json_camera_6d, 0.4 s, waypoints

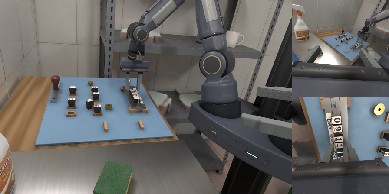R -55 -43 903, -12 90 43, -96 1 -29, 36. L 202 14 391, -81 -17 57, 58 -42 70, 110. Base. Camera 416, 12 -90 -42
{"right": {"position": [-0.055, -0.043, 0.903], "rotation": [0.269, 0.441, -0.856, -0.956, 0.014, -0.293], "gripper": 0.036}, "left": {"position": [0.202, 0.014, 0.391], "rotation": [-0.116, -0.892, -0.436, 0.581, -0.417, 0.699], "gripper": 0.110}, "base": [0.000, 0.000, 0.000]}

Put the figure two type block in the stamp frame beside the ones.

{"right": {"position": [-0.109, -0.050, 0.851], "rotation": [0.419, 0.434, -0.798, -0.900, 0.085, -0.427], "gripper": 0.042}, "left": {"position": [0.203, 0.014, 0.391], "rotation": [-0.115, -0.893, -0.436, 0.581, -0.416, 0.699], "gripper": 0.110}, "base": [0.000, 0.000, 0.000]}
